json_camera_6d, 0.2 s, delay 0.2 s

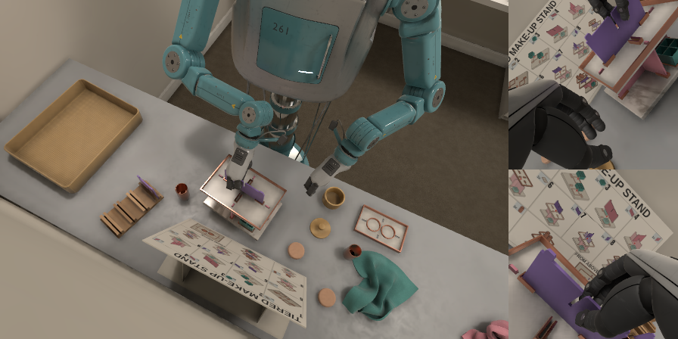R -45 35 912, -6 46 89, -49 76 -42, 8, tips 15 35 125, 24 58 125, 7 57 125. L 185 48 943, -6 44 90, 72 -60 34, 18, tips 15 -30 124, 23 -63 125, 6 -63 125. Base. Camera 1009, 6 -44 -90
{"right": {"position": [-0.045, 0.035, 0.912], "rotation": [0.870, 0.460, -0.177, -0.489, 0.762, -0.424], "gripper": 0.008, "thumb": [0.015, 0.035, 0.125], "index": [0.024, 0.058, 0.125], "middle": [0.007, 0.057, 0.125]}, "left": {"position": [0.185, 0.048, 0.943], "rotation": [-0.689, -0.666, 0.286, 0.723, -0.601, 0.341], "gripper": 0.018, "thumb": [0.015, -0.030, 0.124], "index": [0.023, -0.063, 0.125], "middle": [0.006, -0.063, 0.125]}, "base": [0.000, 0.000, 0.000]}

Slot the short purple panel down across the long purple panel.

{"right": {"position": [-0.044, 0.033, 0.908], "rotation": [0.870, 0.460, -0.177, -0.489, 0.762, -0.425], "gripper": 0.021, "thumb": [0.015, 0.028, 0.124], "index": [0.024, 0.065, 0.125], "middle": [0.007, 0.066, 0.125]}, "left": {"position": [0.185, 0.049, 0.943], "rotation": [-0.689, -0.666, 0.287, 0.723, -0.601, 0.341], "gripper": 0.018, "thumb": [0.015, -0.031, 0.124], "index": [0.023, -0.063, 0.125], "middle": [0.006, -0.063, 0.125]}, "base": [0.000, 0.000, 0.000]}
